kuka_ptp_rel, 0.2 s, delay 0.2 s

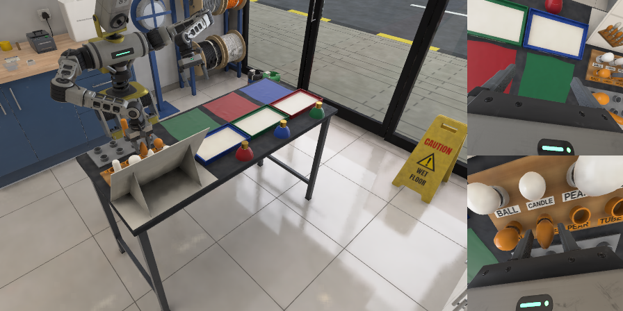R joints 91 31 -110 84 -87 71 -128, 496 -154 73, 0 0 -100, 1 -100 0, 49. L joints 131 62 -119 131 82 -73 69, 419 229 266, 48 0 -88, 1 -100 0, 110. Torso joints 423. Base. Camera 1624 -572 967, -58 50 -64, 65 76 0

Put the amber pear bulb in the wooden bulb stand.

R: PTP_REL {A1 3.40, A2 0.99, A3 1.91, A4 2.05, A5 2.05, A6 3.63, A7 0.73}
R: GRIP(53.9)
